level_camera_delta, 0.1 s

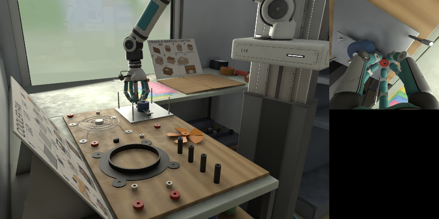R -123 365 1171, 6 99 -10, -4 10 99, 29, tips 0 -22 147, 21 -7 147, 13 18 147, -14 19 147, -21 -7 146. Base. Camera 1243, 0 33 94, 100 -1 0

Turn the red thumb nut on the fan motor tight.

R499506500493491498499t500500500i500500500m500500500r501499499l500500500 B500500500
